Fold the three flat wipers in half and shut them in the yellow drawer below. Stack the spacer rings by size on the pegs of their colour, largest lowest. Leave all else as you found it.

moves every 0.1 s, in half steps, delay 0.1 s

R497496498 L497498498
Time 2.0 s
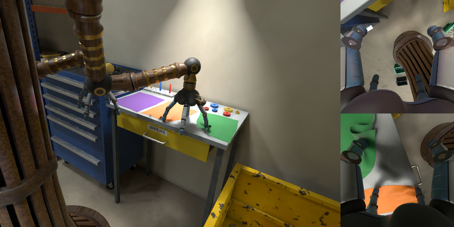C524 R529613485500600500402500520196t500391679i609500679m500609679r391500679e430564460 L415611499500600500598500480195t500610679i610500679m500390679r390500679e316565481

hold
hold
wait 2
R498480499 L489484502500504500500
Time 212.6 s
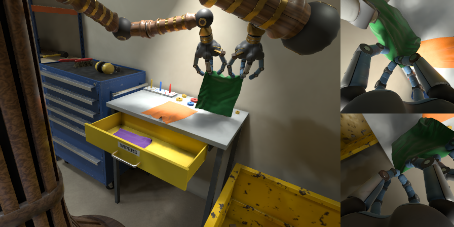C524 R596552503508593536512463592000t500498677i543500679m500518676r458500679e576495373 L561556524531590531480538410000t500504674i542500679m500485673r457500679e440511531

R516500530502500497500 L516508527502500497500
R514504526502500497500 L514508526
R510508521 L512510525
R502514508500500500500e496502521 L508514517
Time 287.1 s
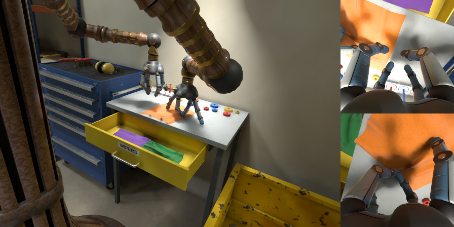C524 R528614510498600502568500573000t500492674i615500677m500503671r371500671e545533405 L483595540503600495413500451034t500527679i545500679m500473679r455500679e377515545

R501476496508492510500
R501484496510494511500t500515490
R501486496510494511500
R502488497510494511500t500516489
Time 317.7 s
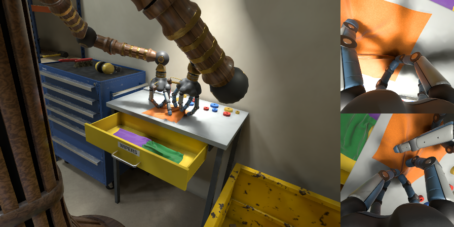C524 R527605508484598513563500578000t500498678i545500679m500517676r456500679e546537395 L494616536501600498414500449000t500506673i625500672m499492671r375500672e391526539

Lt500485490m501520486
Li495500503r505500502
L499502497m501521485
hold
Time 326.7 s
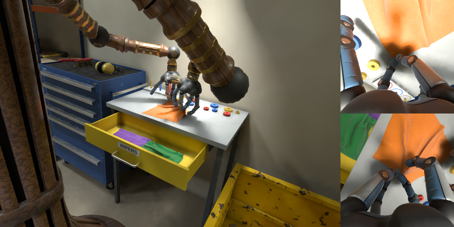C524 R527605509484598513563500578000t500498678i545500679m500517676r456500679e546536395 L510610559501600500459500409000t500508680i637500665m499491680r363500665e407523537

L491494485t500522500i507500494m501478502r494500495
L487494480t500524499i506500495m500473501r495500496
L484492477498500499500t500518499m500480499
L484492477498502499500t500508498
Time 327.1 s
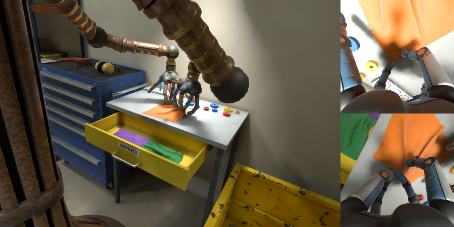C524 R527605509484598513563500578000t500498678i545500679m500517676r456500679e546536395 L508609556502600500459500409041t500531680i645500658m500470680r355500658e405524537

L484494477t500503499e492500502
L485494476
L485494476
L483498475
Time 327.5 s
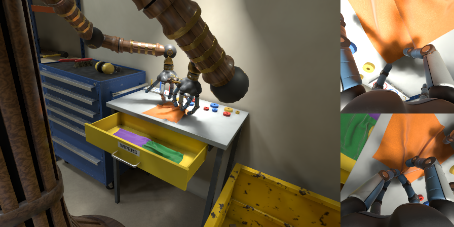C524 R527605509484598513563500578000t500498678i545500679m500517676r456500679e546536395 L504608552502600499458500409054t500537679i646500657m500464679r354500658e400526537

L483500475
L483502475
L482502476
L485500476
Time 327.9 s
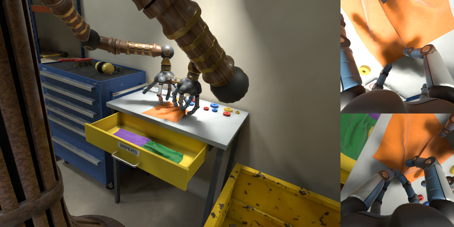C524 R527605509484598513563500578000t500498678i545500679m500517676r456500679e546536395 L501608547502600499458500409054t500537679i646500657m500463679r354500658e396528536

L484502477
L484504477e493502500
L487506477e496502499
L489510481
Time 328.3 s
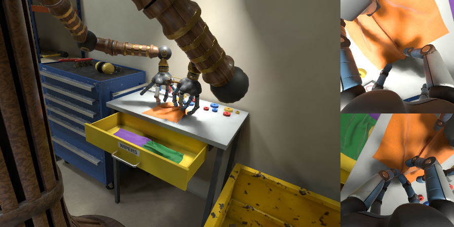C524 R527605509484598513563500578000t500498678i545500679m500517676r456500679e546536395 L497609542502600499458500409054t500537679i646500657m500463679r354500658e392530535

L491514485
L493512488
L496508492
hold
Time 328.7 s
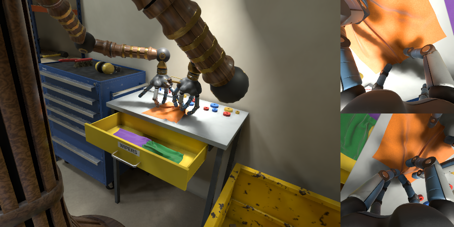C524 R527605509484598513563500578000t500498678i545500679m500517676r456500679e546536395 L496612539502600499458500409054t500537679i646500657m500463679r354500658e390532534

L498500499
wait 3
L499500497
L499502497
L499504497
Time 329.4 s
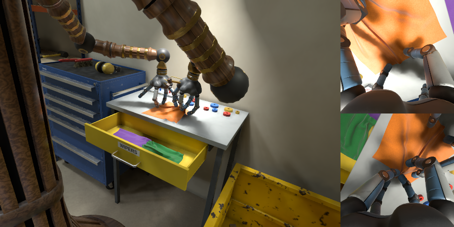C524 R527605509484598513563500578000t500498678i545500679m500517676r456500679e546536395 L495612539502600499458500409054t500537679i646500657m500463679r354500658e390532533

hold
L499502497
L499502497
L499504497
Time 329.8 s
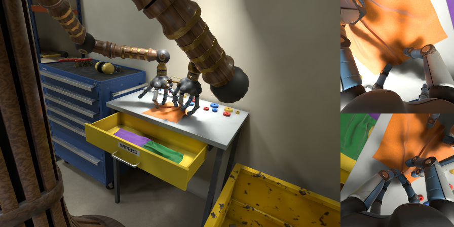C524 R527605509484598513563500578000t500498678i545500679m500517676r456500679e546536395 L496613539502600499458500409054t500537679i646500657m500463679r354500658e390533533

hold
L499502497
L499502497
L499504497
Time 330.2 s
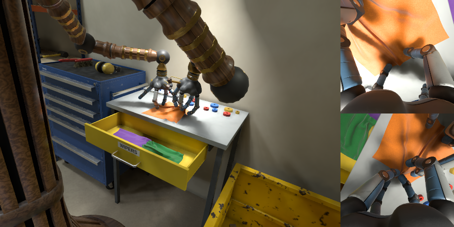C524 R527605509484598513563500578000t500498678i545500679m500517676r456500679e546536395 L496614539502600499458500409054t500537679i646500657m500463679r354500658e390533533

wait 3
L499502497
hold
hold
Lt500495500m500504500
hold
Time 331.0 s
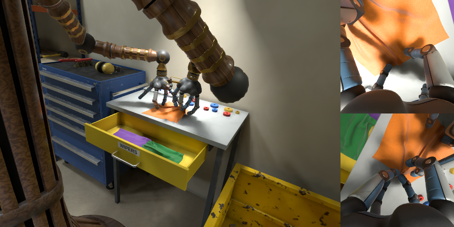C524 R527605509484598513563500578000t500498678i545500679m500517676r456500679e546536395 L496614539502600499458500409054t500537679i646500657m500463679r354500658e390533533

Lt500498500m500505500
L499504497t500502500m500505500
Lt500497499m500504499
Lt500486494i496500504m500517492r503500502
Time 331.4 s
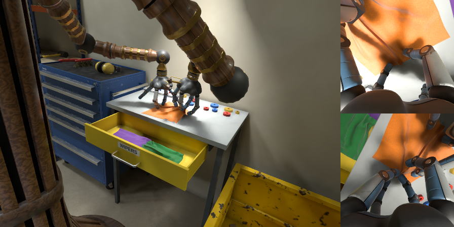C524 R527605509484598513563500578000t500498678i545500679m500517676r456500679e546536395 L496614540502600500458501409049t500535679i646500657m500466679r354500658e390533533

L499502494t500477489i493500506m500530484r507500506
Lt500479488i492500506m500530482r508500506
Lt500489495i492500506m500516491r508500506
L499500497t500516510i507500495m500479513r494500495
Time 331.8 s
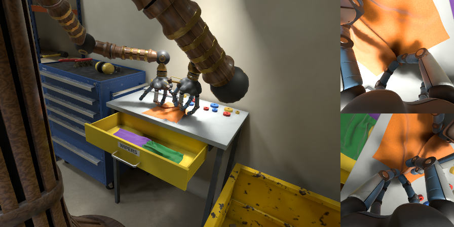C524 R527605509484598513563500578000t500498678i545500679m500517676r456500679e546536395 L496615539502600499458500409001t500513669i639500663m500492665r360500663e390533533

Lt500517510m500478514
L499502497t500515507m500480511
L499498497m500492504
Lt500506503m500494503
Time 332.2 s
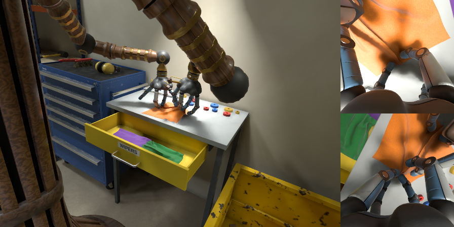C524 R527605509484598513563500578000t500498678i545500679m500517676r456500679e546536395 L496615539502600499458500409029t500525676i645500659m500476676r355500658e391533533

Lt500505501m500494503
Lt500504500m500494503
hold
Lt500498501m500501502
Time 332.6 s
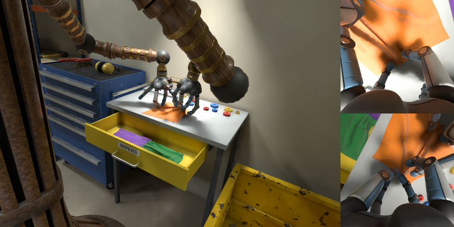C524 R527605509484598513563500578000t500498678i545500679m500517676r456500679e546536395 L496615539502600499458500409035t500529677i645500659m500474678r354500658e391533533

Lt500494501m500502501
Lt500498501m500503501
L498504499t500498500m500503500
Lt500492496i499500500m500513494r502500501
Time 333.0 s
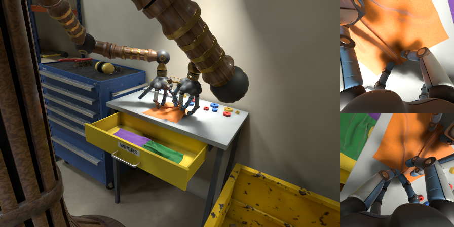C524 R527605508484598513563500578000t500498678i545500679m500517676r456500679e546536395 L496614539502600499458500409032t500527679i645500659m500475679r354500658e391533533

Lt500483491i496500504m500525486r505500505
L499502497t500480489i492500506m500528482r508500506
Lt500488494i492500506m500516490r508500506
L499498497t500496498i492500506m500506497r508500506
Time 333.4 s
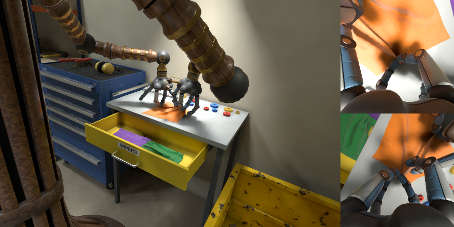C524 R527605509484598513563500578000t500498678i545500679m500517676r456500679e546536395 L496615539502600499458500409000t500513672i639500663m500494669r359500662e391534533

L498500496t500497499i492500505m500504498r508500505
L499502497t500498500i492500505m500502500r508500505
L499504497t500499501i492500505m500499502r508500505
Lt500500502i492500505m500497504r508500505
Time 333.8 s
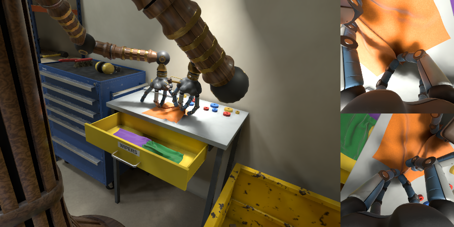C524 R527605509484598513563500578000t500498678i545500679m500517676r456500679e546536395 L496616539502600499458500409000t500514674i628500671m500494670r370500669e391534532

Lt500502502m500496504r508500505
Lt500503503i498500501m500496504r507500504
Lt500504503i503500498m500496503r501500500
Lt500505503i505500496m500496503r495500497
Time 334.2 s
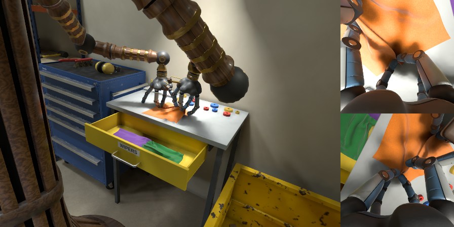C524 R527605509484598513563500578000t500498678i545500679m500517676r456500679e546536395 L496615539502600499458500409002t500512675i622500675m500491674r379500674e391534532

L499504497i508500495m500495503r490500494
L499498497t500506503i510500494r489500493
L498494496503500499500t500506504i510500494m500494504r490500494
L498490496506502499500i508500494m500495503r491500494
